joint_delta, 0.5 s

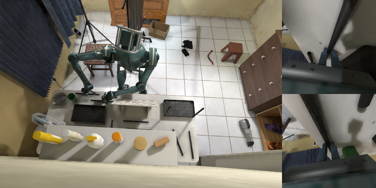R joints 99 80 -126 116 54 -87 -46, 345 -489 16, -1 -53 -85, 100 0 -1, 13. L joints 55 -18 -68 61 56 -68 158, 412 -270 15, 1 -53 -85, 100 1 0, 14. Torso joints 286. Base. Camera 971 133 1582, -39 -1 -92, -6 100 2

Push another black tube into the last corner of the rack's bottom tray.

R510509510508506484489487 L507498506507502488506487 B500500500
